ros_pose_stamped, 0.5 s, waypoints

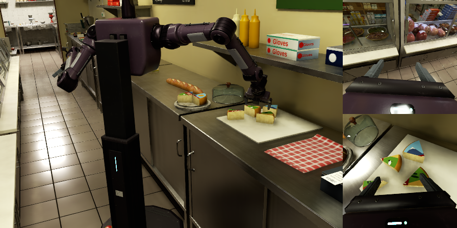R 346 -584 108, 66 17 -73, 7 -98 -16, 110. L 114 628 252, -43 70 -57, 85 52 0, 89. Base. Camera -1421 -1027 688, 83 46 -33, 47 -88 -5
right_pose: {position: {x: 0.3465, y: -0.5840, z: 0.1076}, orientation: {x: -0.931, y: -0.005, z: -0.355, w: 0.090}}
right_gripper: {position: 0.1095}
left_pose: {position: {x: 0.1144, y: 0.6275, z: 0.2523}, orientation: {x: -0.433, y: -0.773, z: -0.228, w: 0.404}}
left_gripper: {position: 0.0892}
base: {forward: 0.0000, left: 0.0000, turn_left: 0.000}

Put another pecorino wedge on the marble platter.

right_pose: {position: {x: 0.3193, y: -0.6381, z: 0.0991}, orientation: {x: -0.912, y: -0.156, z: -0.375, w: 0.066}}
left_pose: {position: {x: 0.1146, y: 0.6271, z: 0.2525}, orientation: {x: -0.433, y: -0.773, z: -0.228, w: 0.404}}
